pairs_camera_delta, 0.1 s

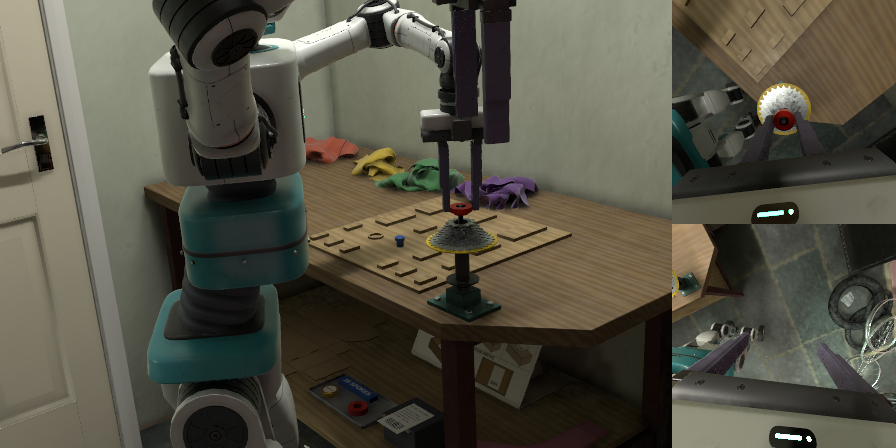R 155 -114 895, 8 95 32, 6 31 -95, 128. L 220 -37 1472, 7 94 32, 100 -6 -5, 39. Base. Camera 650, -8 -94 -32

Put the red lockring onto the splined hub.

R: position x=+0 y=+0 z=+0 | L: position x=+0 y=+8 z=+2 rotation rx=-0.1 ry=+0.1 rz=-0.1 grip=-11 | base forward=+0 left=+0 turn_left=+0.0
